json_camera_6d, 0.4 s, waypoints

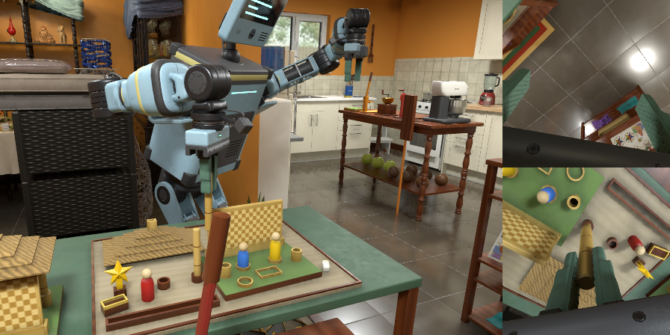R -88 38 785, -2 97 24, -32 22 -92, 15. L 379 -334 1417, -2 97 25, 52 -20 83, 110. Base. Camera 467, 2 -97 -25
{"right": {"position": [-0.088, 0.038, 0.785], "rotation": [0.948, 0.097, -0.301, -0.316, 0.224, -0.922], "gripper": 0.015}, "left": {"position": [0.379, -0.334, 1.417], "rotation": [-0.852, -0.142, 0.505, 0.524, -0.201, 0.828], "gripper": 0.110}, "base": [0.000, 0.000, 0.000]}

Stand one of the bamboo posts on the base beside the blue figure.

{"right": {"position": [-0.057, 0.102, 0.808], "rotation": [0.947, 0.096, -0.307, -0.321, 0.222, -0.920], "gripper": 0.001}, "left": {"position": [0.378, -0.334, 1.417], "rotation": [-0.853, -0.142, 0.503, 0.522, -0.202, 0.829], "gripper": 0.110}, "base": [0.000, 0.000, 0.000]}
